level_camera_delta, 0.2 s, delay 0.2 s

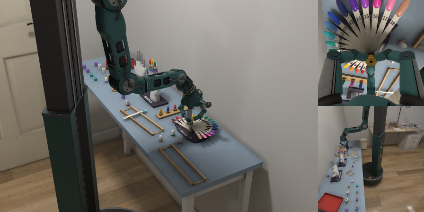R 136 1030 1624, 0 100 0, -96 0 -29, 20, tips 0 -18 135, 16 9 136, -16 9 136. Base. Camera 1870, 0 50 86, 100 1 0

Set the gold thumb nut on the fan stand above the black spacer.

R500506500500500500485t500505498i492496495m509497495 B500500500
